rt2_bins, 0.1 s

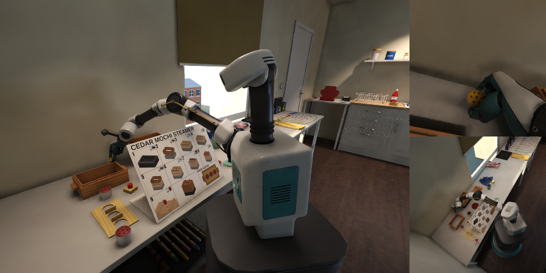R 653 -517 924, 30 17 -94, 50 -87 0, 27, tips 15 17 124, 15 75 126, 6 43 74, -10 40 66, -21 39 59. Base. Camera 261 465 1399, -12 -93 -34, -99 12 1

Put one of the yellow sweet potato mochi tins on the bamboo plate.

0 127 128 146 128 128 125 225 128 130 128 128 127 128 128 128 128 128 128 128 128 128 128 128 128 128
